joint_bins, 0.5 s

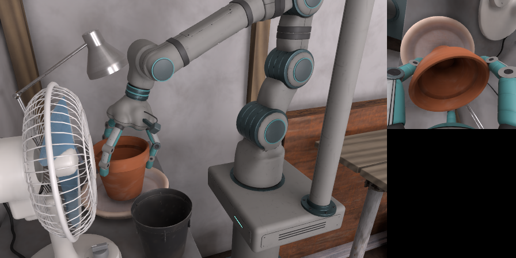R joints -7 -25 12 129 -6 46 16, 434 -41 126, 32 -4 -95, 94 -9 32, 142, tips 0 -81 181, 72 37 180, -69 39 181. Camera 457 674 506, -29 -87 -40, -95 32 -1

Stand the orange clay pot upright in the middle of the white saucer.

128 129 131 130 128 124 128 175 129 127 128 127 130 128 127 127 128
